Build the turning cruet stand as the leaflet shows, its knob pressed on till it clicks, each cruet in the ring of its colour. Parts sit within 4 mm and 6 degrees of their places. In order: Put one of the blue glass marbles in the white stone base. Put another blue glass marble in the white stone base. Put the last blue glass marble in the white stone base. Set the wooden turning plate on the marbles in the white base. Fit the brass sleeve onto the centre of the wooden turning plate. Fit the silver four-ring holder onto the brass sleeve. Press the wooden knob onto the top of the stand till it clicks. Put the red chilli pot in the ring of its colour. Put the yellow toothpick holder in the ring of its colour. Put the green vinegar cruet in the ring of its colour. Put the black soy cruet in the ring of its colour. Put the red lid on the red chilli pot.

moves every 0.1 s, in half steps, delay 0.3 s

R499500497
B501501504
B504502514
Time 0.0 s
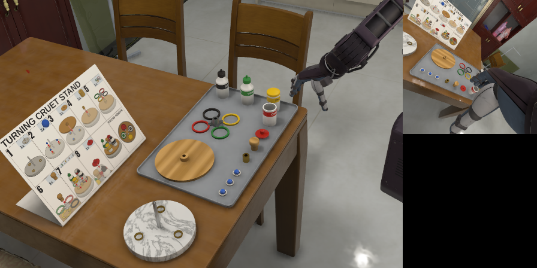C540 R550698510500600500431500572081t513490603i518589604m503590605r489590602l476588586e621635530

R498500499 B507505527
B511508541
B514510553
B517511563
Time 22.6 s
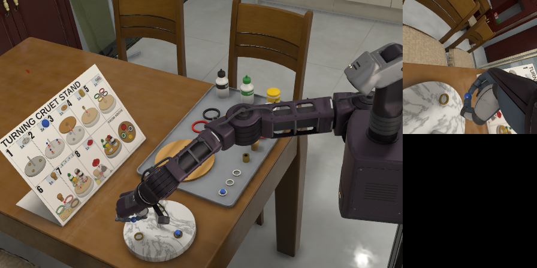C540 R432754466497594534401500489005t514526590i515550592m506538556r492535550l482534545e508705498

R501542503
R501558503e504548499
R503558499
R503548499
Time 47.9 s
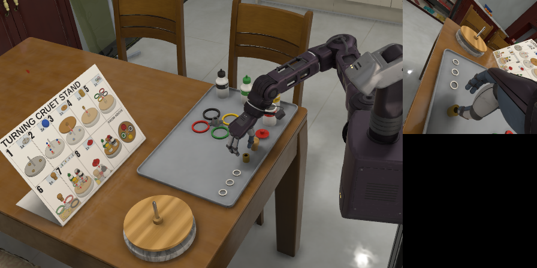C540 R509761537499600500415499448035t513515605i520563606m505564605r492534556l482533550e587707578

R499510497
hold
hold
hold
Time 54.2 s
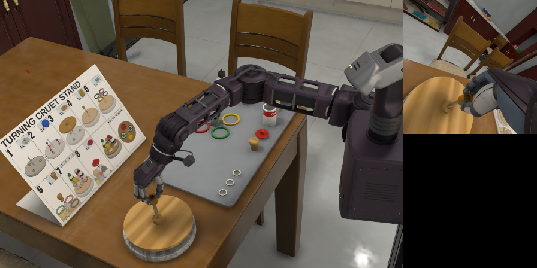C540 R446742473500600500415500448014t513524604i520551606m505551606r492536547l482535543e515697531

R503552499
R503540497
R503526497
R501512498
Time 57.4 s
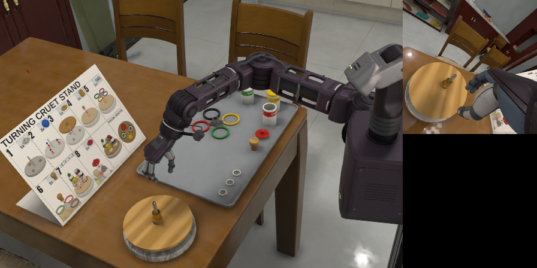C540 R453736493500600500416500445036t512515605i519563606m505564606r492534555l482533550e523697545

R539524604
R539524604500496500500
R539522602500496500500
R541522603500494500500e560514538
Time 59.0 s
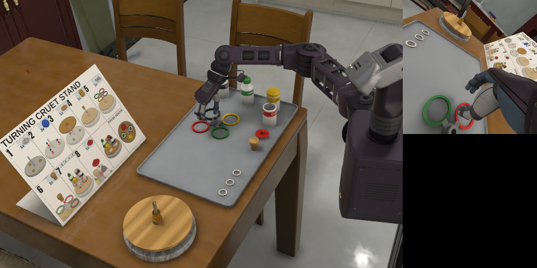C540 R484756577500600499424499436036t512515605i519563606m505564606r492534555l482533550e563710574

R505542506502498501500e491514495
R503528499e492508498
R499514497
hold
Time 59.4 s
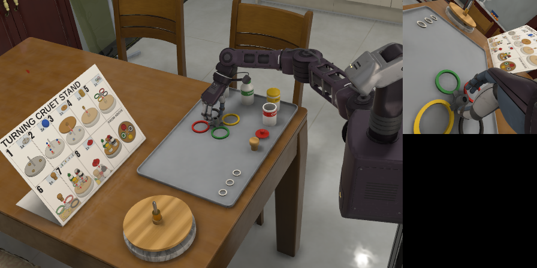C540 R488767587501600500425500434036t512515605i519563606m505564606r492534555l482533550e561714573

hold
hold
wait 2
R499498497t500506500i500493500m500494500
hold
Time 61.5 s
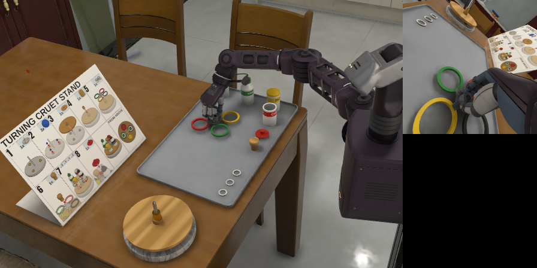C540 R487766586500600500425500434015t512524604i520551605m506552605r492534552l483533547e560714573

R465452397500520500500t502513496r499500498l500500498
R464458394500520500500r500501498e484476497
R463462392497520501500i499492498l500501499
R463462392497522501500r500501499l500501499
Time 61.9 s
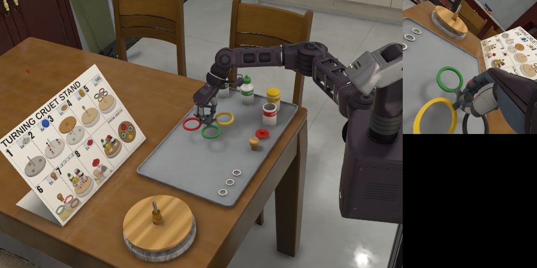C540 R481754569501600500417501444014t512525604i520551606m505552605r492534549l482533545e564709575

R465464392500522500500
R465466392500522500500
R463466392500520500500
R463466392497520501500e435472465
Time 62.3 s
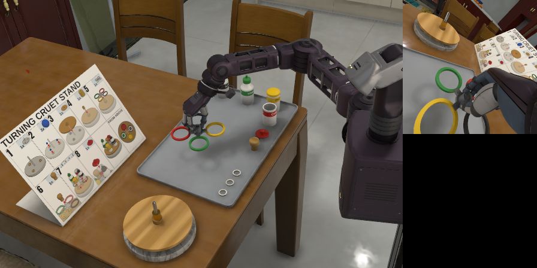C540 R473747549500600500410500456014t513525604i521551606m505552605r492535548l482534543e559705573

R465464392497520501500r500501499l500501500
R465466392500522500500
R465466392500520500500
R463466392500520500500
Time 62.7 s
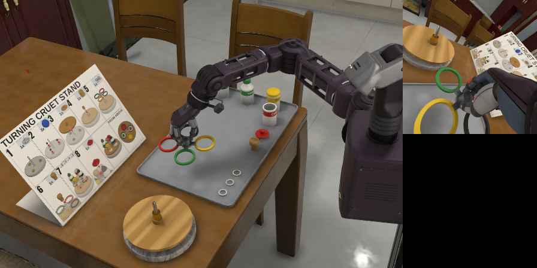C540 R466741527500600500405500469014t513525604i521551606m505552605r492535547l482534543e548701568

R463468390499520502500
R465470392499522502500i498491497r499501500
R465474392500520500500e436472411
R465480392500520500500e443462402
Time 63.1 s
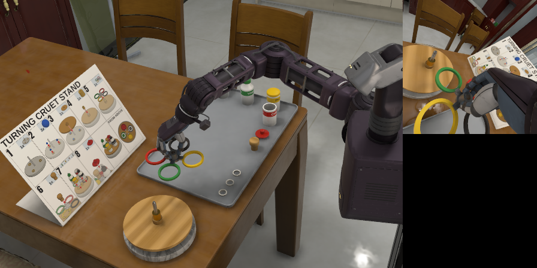C540 R458734506501600500401501483014t513525604i521551606m505552605r492535547l482535543e533695557

R466494395499518502500e451464401
R469508404499518502500e458482405
R480524435500514500500
R490532465500510500500
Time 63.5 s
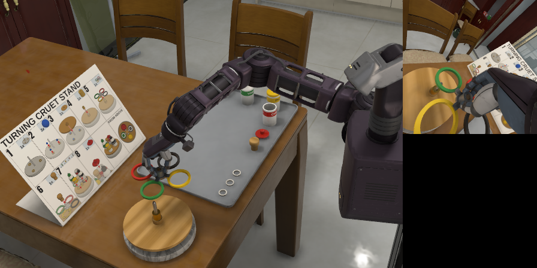C540 R450730485501600500400501497014t513525604i521551606m505552605r491536547l482535543e520690539

R497524489
R501510496
hold
hold
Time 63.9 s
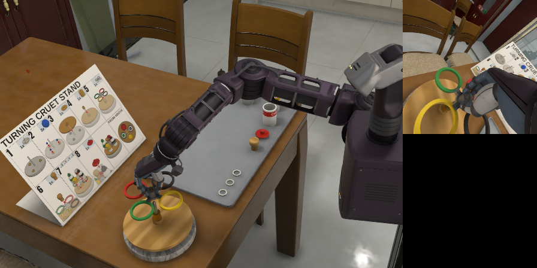C540 R446735474501600500400501506014t513525604i521551606m505552605r491536547l482535543e514689525

hold
R503512499499504502500
R503524499499506504500t502512497i497490497
R503532499499506504500
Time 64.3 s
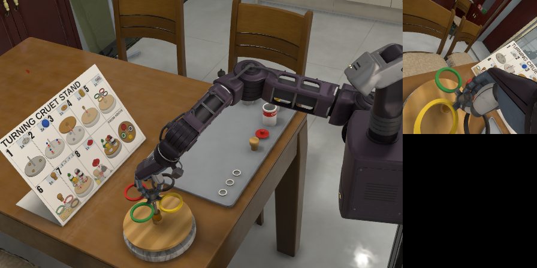C540 R446736473500600500400500506014t513525604i521551606m505552605r491536547l482535543e514690525

R500532500499506504500
R503540499499504504500
R503546499
R503540499
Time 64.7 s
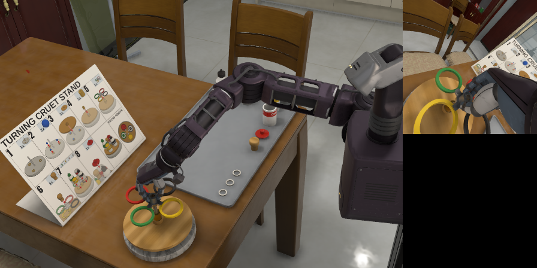C540 R446741474498600499400499509014t512525604i520551606m505552605r491536547l482535543e514692525

R501526498502502501500
R501512498
Rm501497499
hold
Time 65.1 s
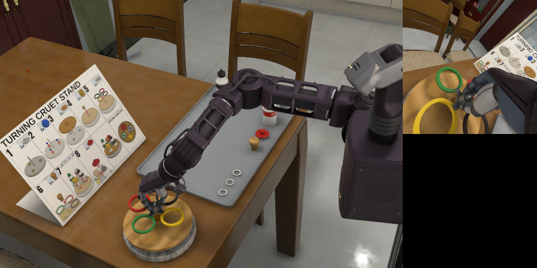C540 R446749474497600498401497511014t513525604i520551606m505552605r491536547l482535543e513697526

hold
hold
hold
R503500499t501509497i499493497m500497499
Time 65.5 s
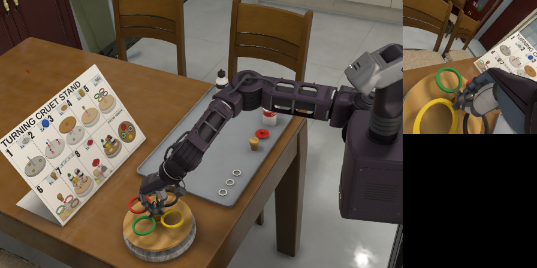C540 R446750474497600499401497512014t513525604i520551606m505552605r491536547l482535543e513698525

Rt500503499i500498499m500499500
Rt500499500i500501500m500501500
Rt500497500i499503500m500503500
Rt500495500i500505500m500505500
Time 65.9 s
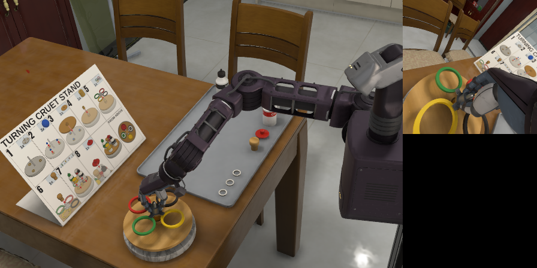C540 R446750474497600499401497512014t512524604i520551606m506552605r491536547l482535543e513698525

Rt500491500i500513499m500510500r500499504l501498502
Rt500495500i500510499m500507500r500499503l500499502
Rt500498500i500505500r500498505l500499504
R503496499r500500503l500499503
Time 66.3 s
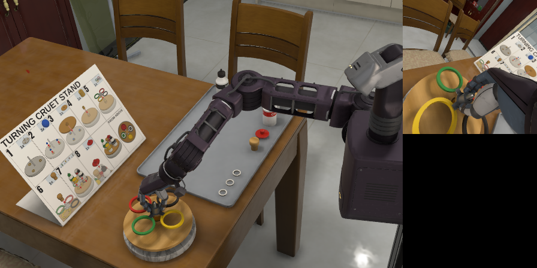C540 R446750474497600499401497512023t512520604i520555606m506556605r491536547l482535543e513698525

R503478499i500498500r500501503l500500502e502482501
R504458501500498500500t500495500i500504500m500506500r500500502l501500501e506468506
R515444513500494500500t500494500i500506500m500507500l501500501
R530448530500490500500l500500501
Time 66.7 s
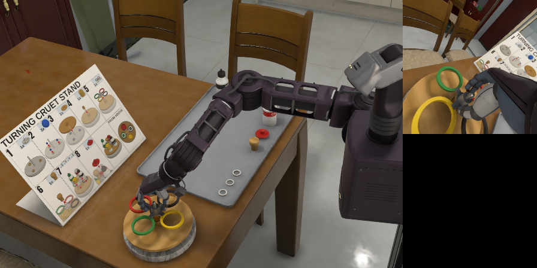C540 R446750474497600499401497512033t512516604i520563606m506562605r491535552l481533547e513698525

R550460553500486500500r500500501l500500501
R565476573500482500500l500500501
R576492585501478498500
R580502586501476498500r500499501
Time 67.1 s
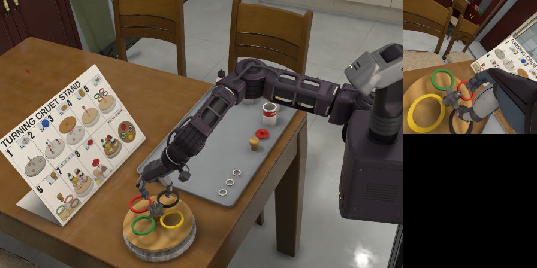C540 R450740478497600499400497507045t512511604i520568606m506568605r491534554l482533549e515692530

R579510583501478498500l501500501e581506595
R579514581501478498500e590508589
R579518581501478498500e596514582
R579518583501476498500e604520577
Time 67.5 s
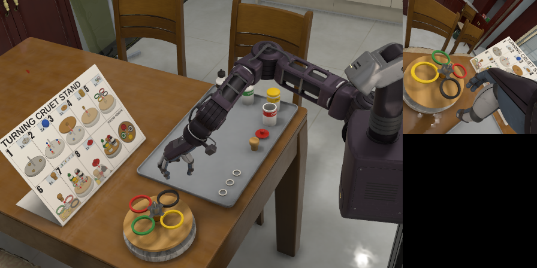C540 R465739494497600498400497492046t512510604i520568606m506569605r491534555l482533549e527691550

R579520583501478498500e607522565
R577520581503478499500
R577520581503478499500
R575520580501478498500
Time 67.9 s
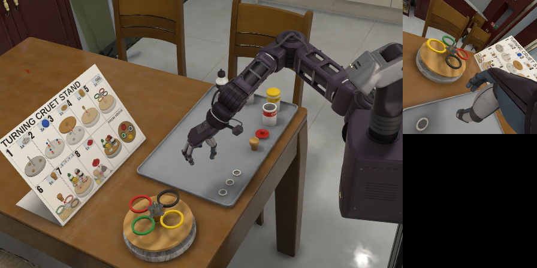C540 R480742511498600498403497477046t512510604i520568606m506569605r491534556l482533550e546694566

R577522583501478498500
R577524581501478498500
R575528580503476499500
R574532580503476497500
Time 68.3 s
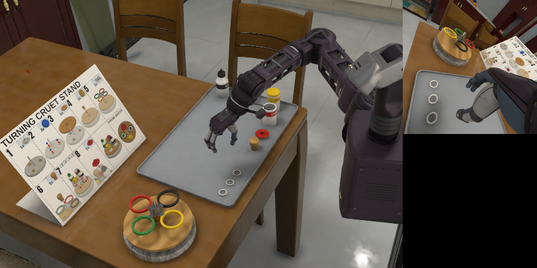C540 R495747528498600499407498463046t512510604i520568606m506569605r491534556l482533550e569699576

R568542576503478497500
R559550565501480498500
R541556544501484498500
R521556521502488501500
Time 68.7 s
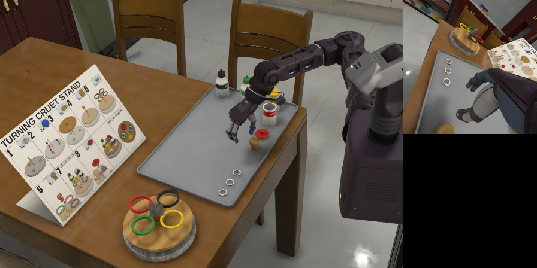C540 R511753544499600499414499449046t512510604i520568606m506569605r491534556l482533550e591704578

R506546506
R500532500
R499516497
R499506497
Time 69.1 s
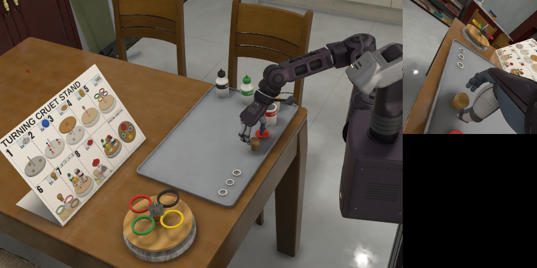C540 R518764552499600499420499440046t512510604i520568606m506569605r491534556l482533550e600706577

hold
hold
hold
hold
hold
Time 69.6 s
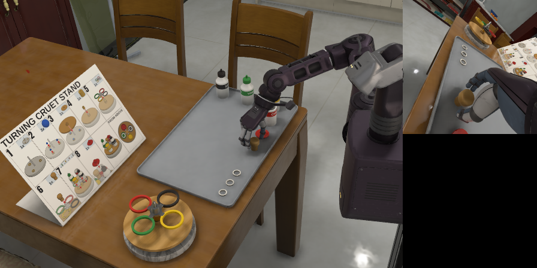C540 R518767552500600500420499440046t512510604i520568606m506569605r491534556l482533550e599707577

R499498497
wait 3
R499500497t500505500i500495500m500495500
hold
Rt500505500i500494500m500495500
Rt500504500i500494500m500495500
Rt500504500i500494500m500495500
Rt500504500i500494500m500495500
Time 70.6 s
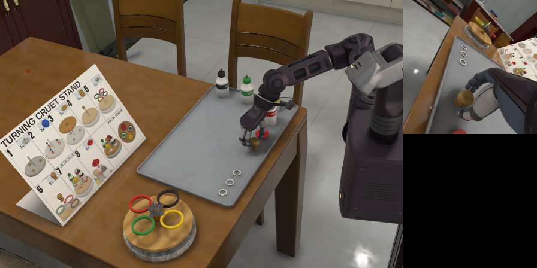C540 R518767552499600500420499440037t512514604i520564606m506564605r491534556l482533550e599707577

Rt500504500i500493500m500495500
Rt500499500i500498500m500495500
Rm500495500
Rt501503500i499496499m500499500
